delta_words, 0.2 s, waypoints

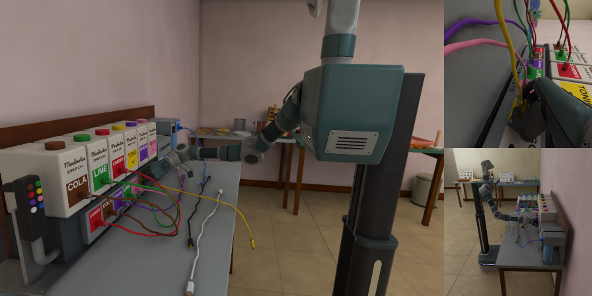R -326 410 980, -80 60 4, -9 -5 -99, 3, tips 21 35 103, 18 62 109, 6 45 62, -10 43 56, -22 42 50. Base. Camera 1290, 1 23 97, 100 -3 0

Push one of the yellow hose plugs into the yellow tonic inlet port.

R right 21 up 15 near 2 tipright 1 open 3t500497501i500502499m500500501r500500500l501499500 B500500500
